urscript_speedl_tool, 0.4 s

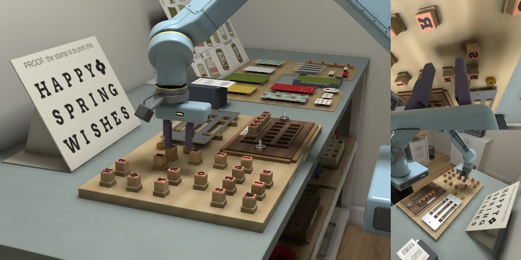R -41 383 1093, 0 100 0, -95 0 31, 32. Camera 1287, 1 31 95, 100 -2 0

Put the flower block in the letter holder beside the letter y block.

speedl(in_tool([0.192, 0.084, 0.003, -0.01, 0.00, -0.04]), a=5)
rq_move(141)
